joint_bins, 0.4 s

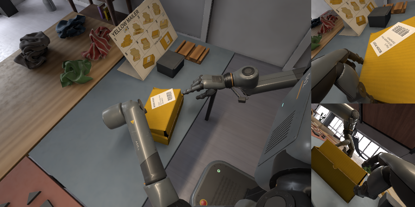R joints -32 48 -22 125 -61 -2 88, 407 -150 118, 51 28 -81, 70 40 59, 32, tips 21 24 124, 29 101 125, 6 44 75, -13 40 67. L joints 27 23 -29 94 50 -77 1, 559 60 76, -29 -11 -95, -73 67 15, 67, tips 17 12 121, 28 -98 126, 6 -44 75, -13 -40 67. Torso joints 731. Base. Camera 230 311 794, 37 -41 -83, -83 -55 -10

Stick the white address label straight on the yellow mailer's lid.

128 128 128 128 128 128 128 84 128 128 128 128 128 128 128 128 128 128 128 128 129 128 128 126 133 128 121 137 128 128 128 128 128 128 128 128 128 128 128 128 128 128 128 128
